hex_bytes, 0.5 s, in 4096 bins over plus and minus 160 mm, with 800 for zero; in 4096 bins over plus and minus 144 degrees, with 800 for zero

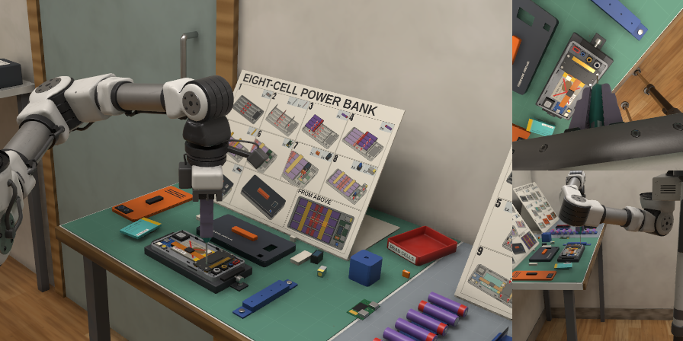R -67 506 975, 0 100 0, 9 0 -100, 14. Base. Camera 1466, 1 38 92, 100 -3 0

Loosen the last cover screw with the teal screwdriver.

7FF8018798007FF7B9FFF800800800
